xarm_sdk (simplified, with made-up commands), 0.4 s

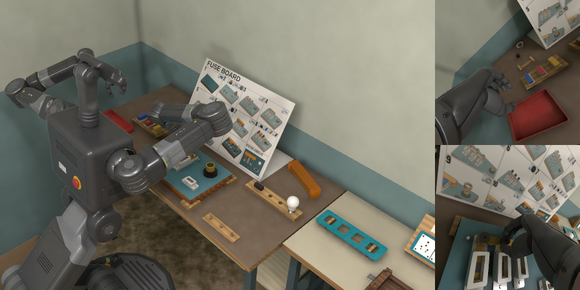R 428 16 76, 0 1 -100, 93 -37 0, 17, tips 16 31 124, 24 62 125, 6 63 125, -10 43 56, -22 42 51. L 363 408 171, 0 0 -100, -100 0 0, 32, tips 15 -23 124, 24 -70 125, 7 -70 125, -10 -40 66, -21 -39 59. Base. Camera -507 -1193 1272, 53 58 -62, 74 -67 1
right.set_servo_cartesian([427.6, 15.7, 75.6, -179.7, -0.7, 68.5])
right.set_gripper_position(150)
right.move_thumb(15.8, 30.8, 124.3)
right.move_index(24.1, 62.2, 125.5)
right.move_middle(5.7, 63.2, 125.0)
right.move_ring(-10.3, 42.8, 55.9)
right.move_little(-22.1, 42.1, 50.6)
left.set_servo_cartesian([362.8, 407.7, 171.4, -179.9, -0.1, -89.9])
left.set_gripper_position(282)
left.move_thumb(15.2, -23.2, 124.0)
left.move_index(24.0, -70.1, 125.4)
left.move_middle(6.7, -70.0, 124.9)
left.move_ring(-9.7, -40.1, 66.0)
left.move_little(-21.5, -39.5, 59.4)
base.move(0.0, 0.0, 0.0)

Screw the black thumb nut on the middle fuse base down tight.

right.set_servo_cartesian([427.0, 14.5, 76.1, -179.9, -0.1, 50.4])
right.set_gripper_position(148)
right.move_thumb(15.9, 30.7, 124.4)
right.move_index(24.4, 63.2, 125.5)
right.move_middle(5.7, 64.0, 125.2)
right.move_ring(-10.2, 42.1, 56.0)
right.move_little(-21.7, 42.1, 50.5)
left.set_servo_cartesian([363.2, 407.0, 172.0, -179.9, -0.1, -90.0])
left.set_gripper_position(285)
left.move_thumb(15.1, -23.3, 124.0)
left.move_index(24.0, -69.9, 125.3)
left.move_ring(-9.8, -40.1, 66.1)
left.move_little(-21.2, -39.3, 58.8)
base.move(-0.1, 0.0, 0.0)
